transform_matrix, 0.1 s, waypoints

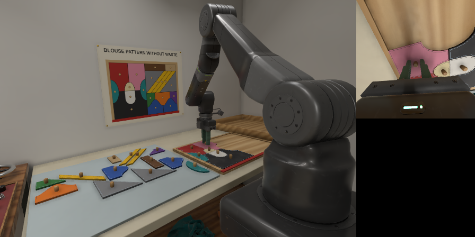R 600 -222 830, 0 0 -100, -99 14 0, 24. Base. Camera -90 387 1128, 83 -53 -18, -55 -84 -4
matrix: -0.138 -0.990 0.001 0.600 -0.990 0.138 0.000 -0.222 0.000 -0.001 -1.000 0.830; gripper: 0.024
base: 0.000 0.000 0.000

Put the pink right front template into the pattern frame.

matrix: -0.138 -0.990 0.003 0.600 -0.990 0.138 0.000 -0.222 -0.001 -0.003 -1.000 0.830; gripper: 0.028
base: 0.000 0.000 0.001
